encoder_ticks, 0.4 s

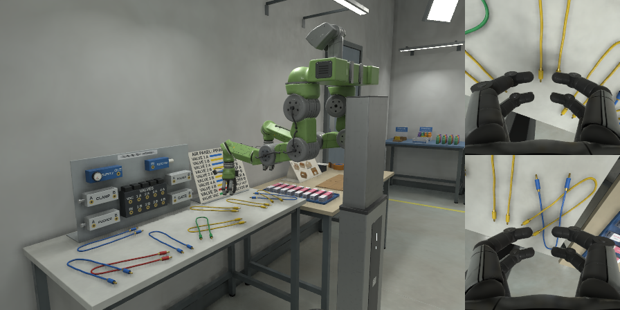R joints -2 -18 87 38 52 -138 120, 500 -186 178, 0 -1 -100, 40 -91 0, 27, tips 18 -21 131, 18 21 131, -18 21 131, -18 -21 131. L joints -9 -3 68 32 41 -119 167, 541 127 95, -1 0 -100, 46 -89 0, 25, tips 18 21 131, 18 -21 130, -18 -21 130, -18 21 130. Torso joints 820. Base. Camera -544 1364 578, 64 -75 -16, -76 -65 -2
2028,1844,3043,2483,2641,478,3417,27,18,-21,131,18,21,131,-18,21,131,-18,-21,131,1950,2014,2816,2410,2509,692,3945,25,18,21,131,18,-21,130,-18,-21,130,-18,21,130,820,0,0,2048

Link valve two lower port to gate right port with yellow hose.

1925,2022,2922,2400,2605,531,3462,27,18,-21,130,18,21,130,-18,21,130,-18,-21,131,1952,2020,2784,2384,2465,772,3905,25,18,21,130,18,-21,131,-18,-21,131,-18,21,131,820,0,0,2048
